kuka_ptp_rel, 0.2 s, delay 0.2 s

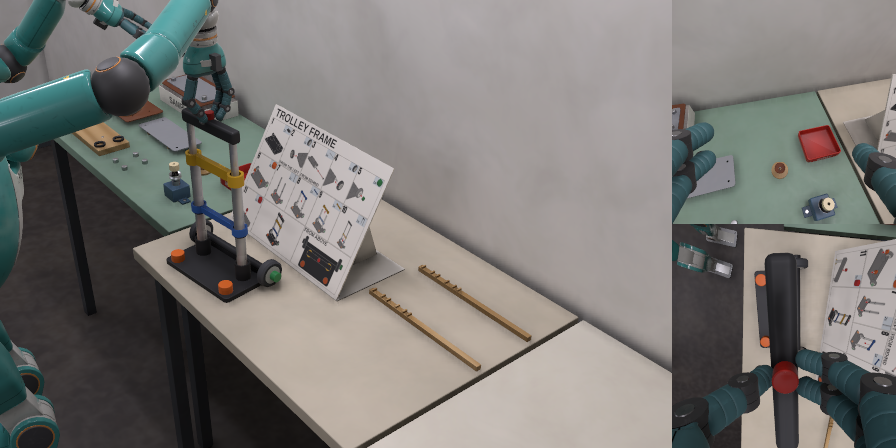R joints 107 54 -73 79 105 -102 31, 513 -174 1131, 0 -1 -100, 95 31 0, 15, tips 0 -15 145, 12 17 147, -12 16 147. L joints 49 55 -1 120 50 -97 122, 539 298 1143, 77 -9 -63, -11 -99 0, 105, tips 0 62 146, 12 -60 146, -12 -60 146. Torso joints 484. Base. Camera 16 -1684 1823, 39 76 -52, 89 -46 -1

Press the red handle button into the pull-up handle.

R: PTP_REL {A1 0.29, A2 -0.10, A3 0.11, A4 -0.39, A5 0.10, A6 -0.36, A7 -0.13}
R: GRIP(0.0)
L: GRIP(104.9)
